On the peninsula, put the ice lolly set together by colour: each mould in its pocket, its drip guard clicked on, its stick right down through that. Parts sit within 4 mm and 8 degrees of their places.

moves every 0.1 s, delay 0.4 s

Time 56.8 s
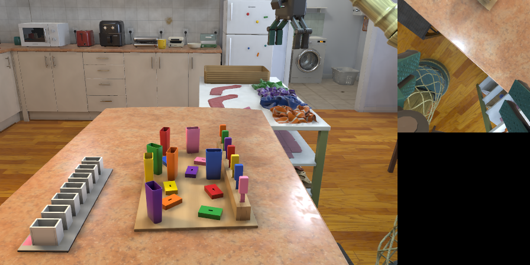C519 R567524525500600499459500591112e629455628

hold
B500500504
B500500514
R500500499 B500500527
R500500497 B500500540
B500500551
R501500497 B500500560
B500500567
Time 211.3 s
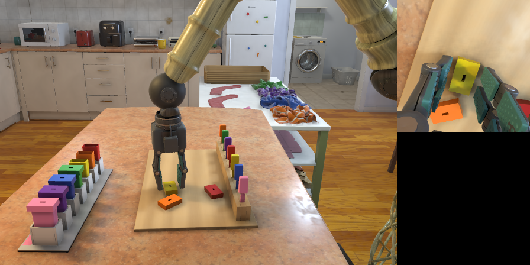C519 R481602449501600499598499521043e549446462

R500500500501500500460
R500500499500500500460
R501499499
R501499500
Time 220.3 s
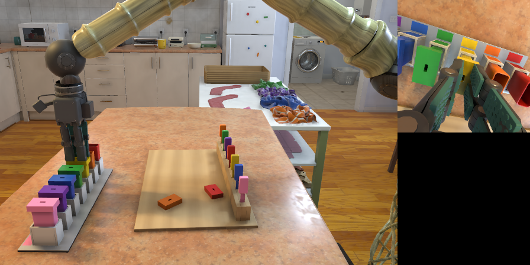C519 R423582450500600500500500600013e526472487

R549514485500482500500
R548518486500482499500
R549518486500482499500e510488509
R550516485500482499500
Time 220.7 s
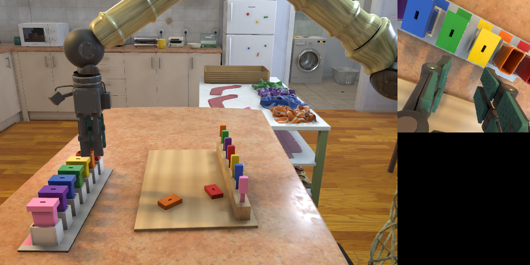C519 R438576446499600499483500598043e532462491

R551515483500482499500
R549517484500482499500
R544518486500483499500
R530520491500489499500
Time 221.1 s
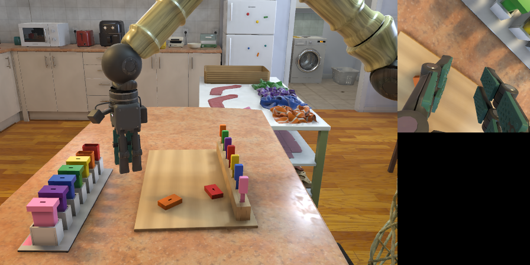C519 R459584440499600499456500590043e538454494

R516520495500495499500e494507497
R506514498
hold
R500499500499500500500
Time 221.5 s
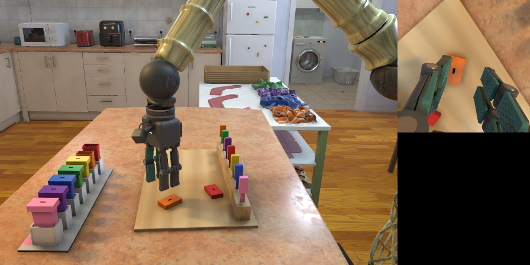C519 R479592433500600500434500575043e542450494

hold
R501501499
R500507499
R501513498
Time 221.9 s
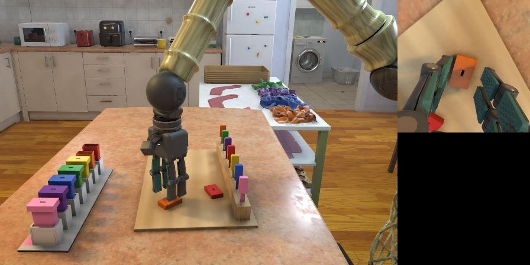C519 R482597433501600499432501574043e540452492

R501515498
R501513499
R500507500
hold
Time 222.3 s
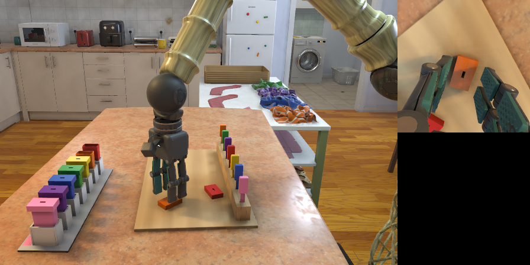C519 R482599433501600499432501574043e540453492

hold
R501499500500500500460
R501500500500500500460
R501500500500500500460
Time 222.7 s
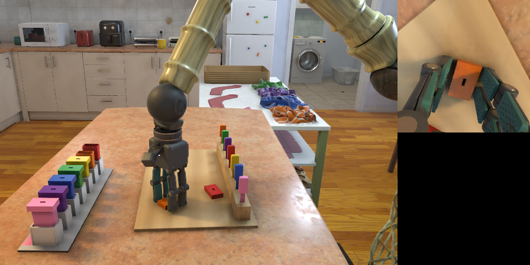C519 R482603432501600499432501574043e537455490

hold
hold
hold
hold
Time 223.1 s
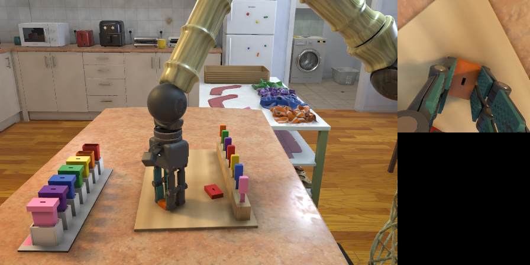C519 R482603432501600499432501574030e537455490

hold
R499487500
R497474501500501500500
R492463504500503500500
R485458507501505500500e513487516
R475462511501508500500
R466471516500511500500
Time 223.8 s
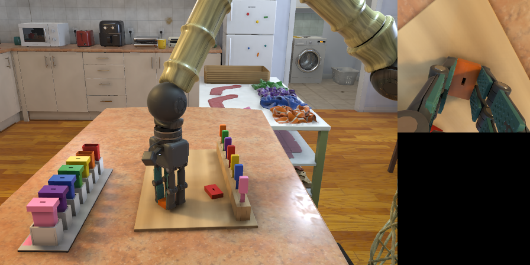C519 R482601432501600499432501574030e538454491

R460481519500513500500
R457488520500514500500
R456493520501515501500e487514500
R455495521501515501500e486516499
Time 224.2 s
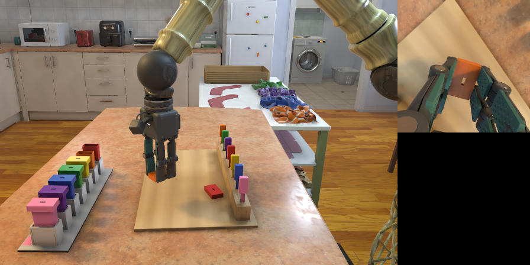C519 R475584436500600499438501579030e543449497

R455495521500515501500
R456496521500515501500
R456496521501515501500
R456495520501514501500
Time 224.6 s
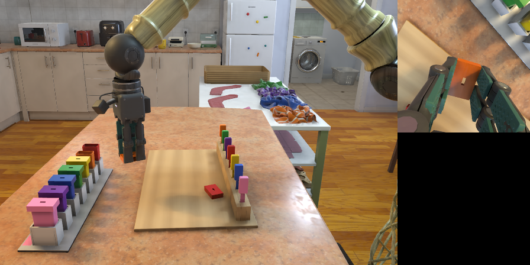C519 R456578444501600499457501590030e540453499

R460495518500513501500
R464496516500512501500
R470499514500510501500
R476503511501508501500e488521497
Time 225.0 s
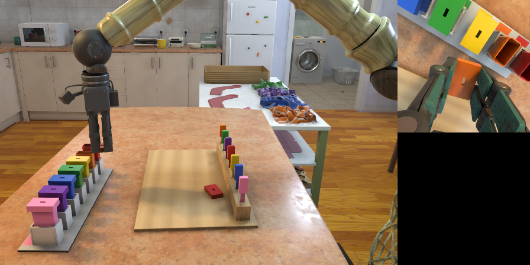C519 R436576454501600499479501598030e533462497

R485509506500505501500e490517499
R494512503500503500500
R499507501
R501501499
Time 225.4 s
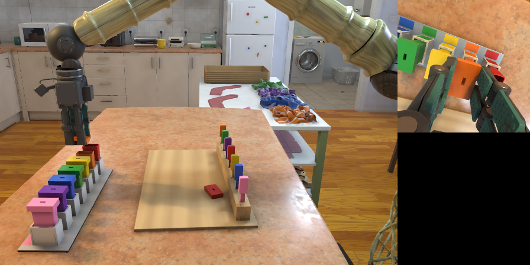C519 R419575462501600499497501600030e526472494

hold
hold
hold
hold
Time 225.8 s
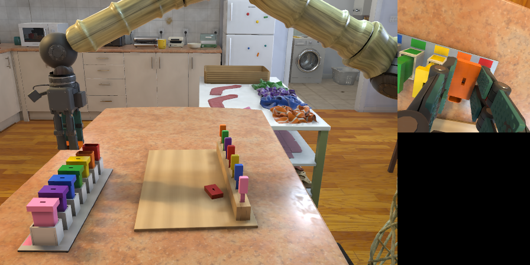C519 R415579464501600499502501600030e523477493

hold
R501498500
hold
hold
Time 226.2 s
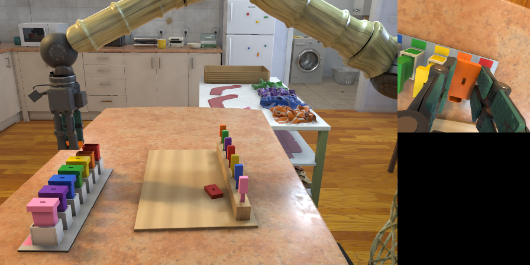C519 R415579464501600499502501600030e523477493

hold
R506500500497500499500
R510501501494500497500
R513502502492500495500
R514503502491500494500
